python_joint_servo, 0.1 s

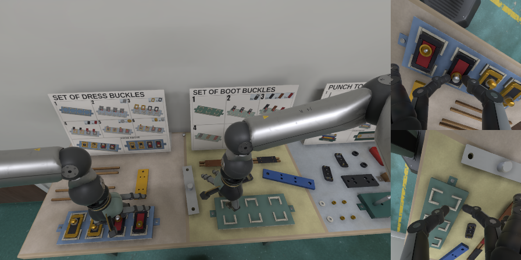R joints 89 30 -113 124 -70 -15 154, 373 -117 80, 1 1 -100, 89 46 1, 24, tips 0 -22 145, 23 102 129, 0 20 146, -23 98 133. L joints 79 56 -112 128 -69 -24 93, 341 251 44, 1 0 -100, -41 91 0, 21, tips 0 20 145, 23 -102 129, 0 -18 147, -23 -102 129. Torso joints 793. Base. Head -3 49. Camera 133 -3 717, 66 -3 -75, -5 -100 0
right.servo_j([1.545, 0.525, -1.969, 2.159, -1.224, -0.255, 2.689])
right.gripper.move(0.024)
right.move_thumb(0.000, -0.022, 0.145)
right.move_index(0.023, 0.102, 0.129)
right.move_middle(0.000, 0.020, 0.146)
right.move_ring(-0.023, 0.098, 0.133)
left.servo_j([1.383, 0.985, -1.948, 2.240, -1.200, -0.415, 1.625])
left.gripper.move(0.021)
left.move_thumb(0.000, 0.020, 0.145)
left.move_index(0.023, -0.102, 0.129)
left.move_middle(0.000, -0.018, 0.147)
left.move_ring(-0.023, -0.102, 0.129)
torso.move(0.793)
base.move(0.000, 0.000, 0.000)
head.move(-0.052, 0.848)

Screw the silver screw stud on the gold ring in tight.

right.move_index(0.023, 0.103, 0.129)
right.move_ring(-0.023, 0.102, 0.129)
left.servo_j([1.357, 0.990, -1.914, 2.241, -1.219, -0.426, 2.077])
left.move_thumb(0.000, 0.021, 0.145)
